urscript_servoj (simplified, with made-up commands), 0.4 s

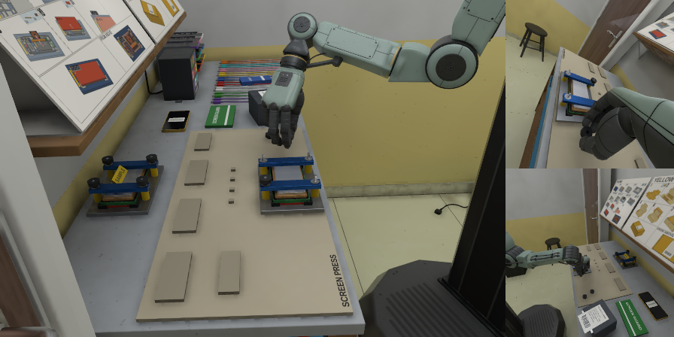R joints 45 10 94 38 -98 -77, 482 -219 69, 1 0 -100, 77 64 1, 17, tips 19 36 149, 31 74 150, 8 72 150, -14 52 68. Torso joints 731. Base. Camera 853 602 504, -28 -82 -50, -94 34 -3
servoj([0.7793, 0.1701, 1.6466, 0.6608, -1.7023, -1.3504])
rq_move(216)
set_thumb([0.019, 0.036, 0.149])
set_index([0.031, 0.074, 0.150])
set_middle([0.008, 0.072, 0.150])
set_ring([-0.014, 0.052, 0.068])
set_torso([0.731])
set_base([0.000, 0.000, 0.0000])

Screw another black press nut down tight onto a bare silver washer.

servoj([0.6289, 0.3565, 1.4588, 0.6925, -1.8823, -1.5678])
rq_move(250)
set_thumb([0.021, 0.046, 0.146])
set_index([0.030, 0.068, 0.148])
set_middle([0.008, 0.070, 0.149])
